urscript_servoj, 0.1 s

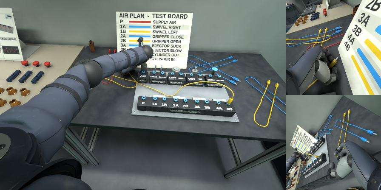R joints 39 55 -30 59 130 -73 19, 580 -364 103, -14 98 -13, 92 8 -39, 13, tips 17 27 107, 18 67 107, 6 43 75, -10 40 66, -21 39 59. L joints 72 26 -82 44 40 -95 147, 679 412 -16, 32 18 -93, 50 -87 0, 13, tips 17 -28 106, 17 -67 108, 6 -44 74, -10 -40 66, -22 -39 59. Torso joints 680. Base. Head 26 49. Camera 120 34 527, 59 29 -75, 44 -90 0
servoj([0.6786, 0.9668, -0.5205, 1.0251, 2.2722, -1.2805, 0.3239]) # right
rq_move(221) # right
set_thumb([0.017, 0.027, 0.107]) # right
set_index([0.018, 0.067, 0.107]) # right
set_middle([0.006, 0.043, 0.075]) # right
set_ring([-0.010, 0.040, 0.066]) # right
set_little([-0.021, 0.039, 0.059]) # right
servoj([1.2562, 0.4533, -1.4310, 0.7593, 0.6990, -1.6562, 2.5722]) # left
rq_move(222) # left
set_thumb([0.017, -0.028, 0.106]) # left
set_index([0.017, -0.067, 0.108]) # left
set_middle([0.006, -0.044, 0.074]) # left
set_ring([-0.010, -0.040, 0.066]) # left
set_little([-0.022, -0.039, 0.059]) # left
set_torso([0.680])
set_base([0.000, 0.000, 0.0000])
set_head([0.4518, 0.8516])

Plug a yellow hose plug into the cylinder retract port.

servoj([0.6800, 0.9659, -0.5212, 1.0246, 2.2713, -1.2805, 0.3247]) # right
set_little([-0.021, 0.039, 0.060]) # right
servoj([1.2556, 0.4501, -1.4314, 0.7531, 0.6994, -1.6546, 2.5704]) # left
rq_move(241) # left
set_thumb([0.017, -0.033, 0.106]) # left
set_index([0.017, -0.062, 0.108]) # left
set_little([-0.021, -0.039, 0.059]) # left
set_base([0.000, 0.000, -0.0003])
